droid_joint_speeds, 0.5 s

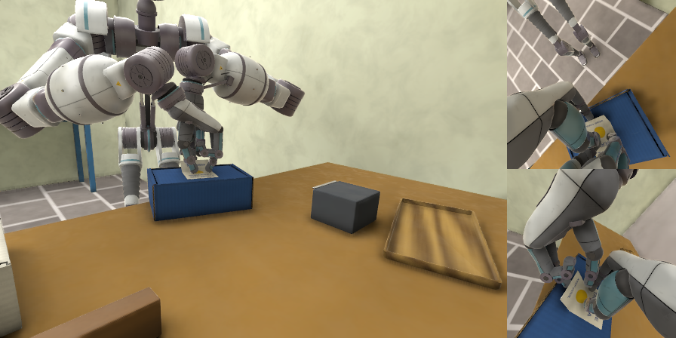R joints 76 21 -52 89 75 -78 -40, 707 70 104, 0 0 -100, -2 100 0, 6, tips 22 40 153, 24 78 154, 8 54 90. L joints 81 37 -66 114 66 -93 -105, 656 67 123, 67 -5 -74, 74 18 65, 14, tips 21 -34 153, 23 -83 155, 9 -54 93. Torso joints 466. Base. Camera 1409 -100 276, -89 40 -24, 40 92 4

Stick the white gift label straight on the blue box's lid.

[0.00, 0.00, 0.00, 0.00, 0.00, 0.00, 0.00, 0.91, 0.000, 0.000, 0.000, 0.000, 0.000, 0.000, 0.001, 0.000, 0.002, 0.00, 0.00, 0.00, 0.00, 0.00, 0.00, 0.00, 0.88, 0.000, 0.000, 0.000, 0.000, 0.000, 0.000, 0.000, 0.000, 0.000, 0.000, 0.000, 0.000, 0.000]
